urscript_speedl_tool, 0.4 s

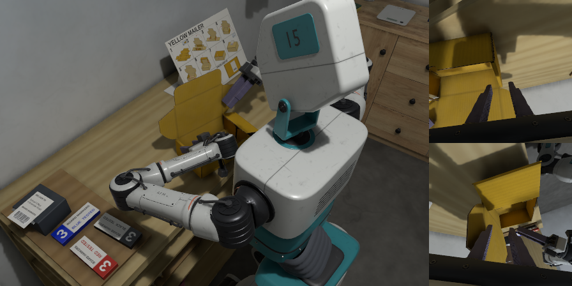R 55 858 1085, -64 63 -43, 32 -28 -90, 40. L -84 912 902, -48 63 62, -79 0 -61, 40. Base. Camera 1025, 0 70 71, 100 0 0

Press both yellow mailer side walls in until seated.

speedl(in_tool([0.000, 0.000, 0.000, 0.00, 0.00, 0.00]), a=5) # right
rq_move(176) # right
speedl(in_tool([0.049, -0.001, 0.184, 0.00, 0.00, 0.00]), a=5) # left
rq_move(176) # left
set_base([0.000, 0.000, 0.000])
